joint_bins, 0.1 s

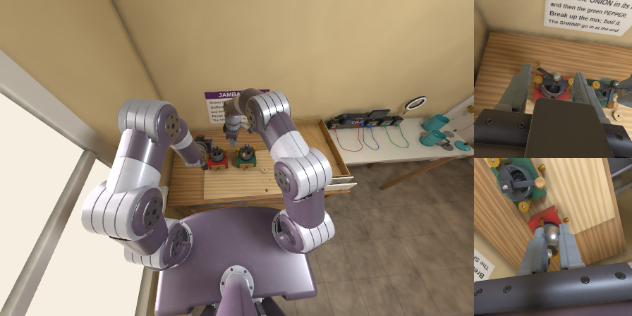R joints -18 35 29 68 0 47 -54, 509 -38 1189, 0 0 -100, -95 31 0, 20. L joints -14 15 44 111 10 -45 -3, 512 103 1223, 82 -8 -57, -10 -99 -1, 60. Torso joints 983. Base. Camera 11 -6 1844, 52 -5 -85, -10 -100 0

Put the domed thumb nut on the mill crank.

134 131 125 124 128 130 88 20 118 136 130 122 132 125 130 163 128 128 128 128
